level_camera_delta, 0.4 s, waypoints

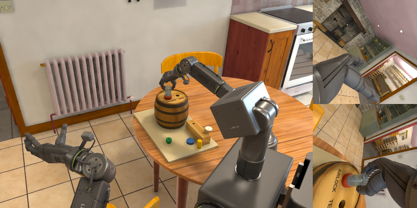R 65 709 1301, 3 92 40, -100 -1 9, 30, tips 13 17 105, 20 60 106, 6 59 106, -9 36 47, -18 35 43. L -300 475 614, -43 -11 90, 90 -3 43, 81, tips 13 10 103, 18 -89 104, 3 -89 105, -11 -90 102, -24 -88 86. Base. Camera 949, 0 53 85, 100 0 0

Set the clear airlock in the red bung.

R500500500496500500506t500497500i500504500m500504500r500499500l500500500 L500500500500500500500 B500500500
